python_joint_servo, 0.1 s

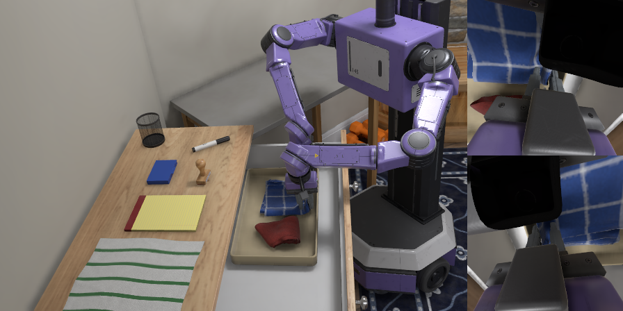R joints 108 -5 49 82 -47 -52 34, 486 68 33, 3 17 -99, 77 -63 -8, 22. L joints 61 33 111 82 -68 -114 -48, 546 137 32, -14 -5 -99, -76 64 8, 22. Torso joints 633. Base. Camera 1229 1134 1093, -34 -75 -57, -85 50 -14
right.servo_j([1.878, -0.088, 0.863, 1.431, -0.825, -0.916, 0.600])
right.gripper.move(0.022)
left.servo_j([1.073, 0.582, 1.941, 1.429, -1.188, -1.996, -0.835])
left.gripper.move(0.022)
torso.move(0.633)
base.move(0.000, 0.000, 0.000)

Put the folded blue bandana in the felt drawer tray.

right.servo_j([1.835, -0.012, 0.927, 1.418, -0.741, -0.954, 0.507])
left.servo_j([1.151, 0.525, 1.872, 1.338, -1.049, -2.138, -0.745])
